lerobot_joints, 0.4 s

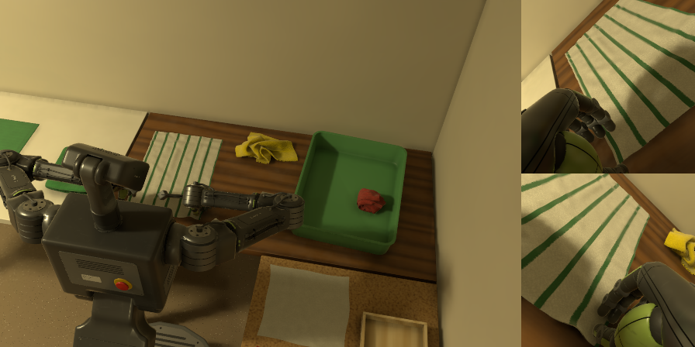R joints 71 43 -95 130 30 -82 87, 401 -99 803, 1 1 -100, 99 11 1, 7, tips 16 35 123, 20 58 125, 4 58 125, -13 54 122, -27 56 109. L joints 75 49 -91 141 37 -88 87, 367 127 847, 0 0 -100, -100 9 0, 40, tips 15 -19 125, 21 -74 125, 4 -75 125, -13 -75 122, -27 -77 109. Torso joints 350. Base. Camera -742 -498 2248, 68 11 -72, 18 -98 2
{"right_j1.pos": 71.0, "right_j2.pos": 42.7, "right_j3.pos": -94.6, "right_j4.pos": 130.4, "right_j5.pos": 30.4, "right_j6.pos": -81.6, "right_j7.pos": 86.9, "right_grip.pos": 8, "right_thumb_x.pos": 15.6, "right_thumb_y.pos": 35.4, "right_thumb_z.pos": 123.5, "right_index_x.pos": 20.5, "right_index_y.pos": 57.8, "right_index_z.pos": 124.8, "right_middle_x.pos": 3.9, "right_middle_y.pos": 57.6, "right_middle_z.pos": 124.6, "right_ring_x.pos": -12.9, "right_ring_y.pos": 53.9, "right_ring_z.pos": 122.0, "right_little_x.pos": -27.3, "right_little_y.pos": 55.8, "right_little_z.pos": 109.5, "left_j1.pos": 74.5, "left_j2.pos": 48.8, "left_j3.pos": -90.6, "left_j4.pos": 141.0, "left_j5.pos": 37.3, "left_j6.pos": -88.5, "left_j7.pos": 87.2, "left_grip.pos": 42, "left_thumb_x.pos": 15.2, "left_thumb_y.pos": -19.1, "left_thumb_z.pos": 124.6, "left_index_x.pos": 21.4, "left_index_y.pos": -73.8, "left_index_z.pos": 125.2, "left_middle_x.pos": 4.2, "left_middle_y.pos": -74.5, "left_middle_z.pos": 125.1, "left_ring_x.pos": -12.6, "left_ring_y.pos": -75.2, "left_ring_z.pos": 121.7, "left_little_x.pos": -27.4, "left_little_y.pos": -76.6, "left_little_z.pos": 109.1, "t1.pos": 349.7, "forward.pos": 0.0, "left.pos": 0.0, "turn_left.pos": 0.0}

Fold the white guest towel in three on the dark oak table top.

{"right_j1.pos": 75.9, "right_j2.pos": 43.2, "right_j3.pos": -92.0, "right_j4.pos": 132.9, "right_j5.pos": 37.1, "right_j6.pos": -84.3, "right_j7.pos": 86.1, "right_grip.pos": 13, "right_thumb_x.pos": 14.8, "right_thumb_y.pos": 32.9, "right_thumb_z.pos": 124.3, "right_index_x.pos": 21.4, "right_index_y.pos": 59.9, "right_index_z.pos": 125.6, "right_middle_x.pos": 3.9, "right_middle_y.pos": 60.5, "right_middle_z.pos": 125.6, "right_ring_x.pos": -12.8, "right_ring_y.pos": 61.4, "right_ring_z.pos": 121.8, "right_little_x.pos": -27.6, "right_little_y.pos": 62.5, "right_little_z.pos": 109.4, "left_j1.pos": 74.5, "left_j2.pos": 48.8, "left_j3.pos": -90.6, "left_j4.pos": 141.0, "left_j5.pos": 37.2, "left_j6.pos": -88.5, "left_j7.pos": 87.2, "left_grip.pos": 42, "left_thumb_x.pos": 14.9, "left_thumb_y.pos": -18.9, "left_thumb_z.pos": 124.6, "left_index_x.pos": 21.3, "left_index_y.pos": -73.9, "left_index_z.pos": 125.1, "left_middle_x.pos": 4.2, "left_middle_y.pos": -74.6, "left_middle_z.pos": 125.1, "left_ring_x.pos": -12.6, "left_ring_y.pos": -74.7, "left_ring_z.pos": 121.7, "left_little_x.pos": -27.4, "left_little_y.pos": -76.6, "left_little_z.pos": 109.1, "t1.pos": 350.0, "forward.pos": 0.0, "left.pos": 0.0, "turn_left.pos": 0.0}
